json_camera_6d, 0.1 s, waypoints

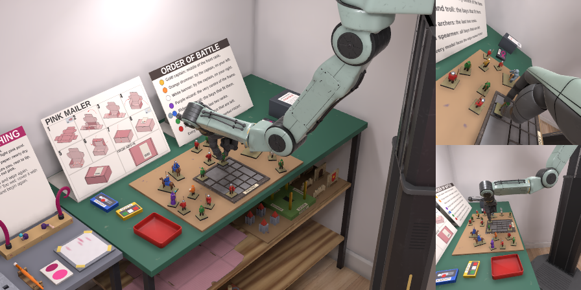R 18 32 2312, 5 81 58, 76 -41 50, 0, tips 19 42 149, 22 70 151, 8 54 75, -13 52 68. Base. Camera 1370, -1 -83 -55
{"arm": {"position": [0.018, 0.032, 2.312], "rotation": [-0.650, -0.414, 0.637, 0.758, -0.414, 0.504], "gripper": 0.000, "thumb": [0.019, 0.042, 0.149], "index": [0.022, 0.070, 0.151], "middle": [0.008, 0.054, 0.075], "ring": [-0.013, 0.052, 0.068]}, "base": [0.000, 0.000, 0.000]}

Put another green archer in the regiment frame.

{"arm": {"position": [0.017, 0.038, 2.317], "rotation": [-0.655, -0.412, 0.634, 0.754, -0.416, 0.508], "gripper": 0.000, "thumb": [0.020, 0.052, 0.146], "index": [0.023, 0.058, 0.147], "middle": [0.008, 0.054, 0.075], "ring": [-0.013, 0.052, 0.068]}, "base": [0.000, 0.000, 0.000]}
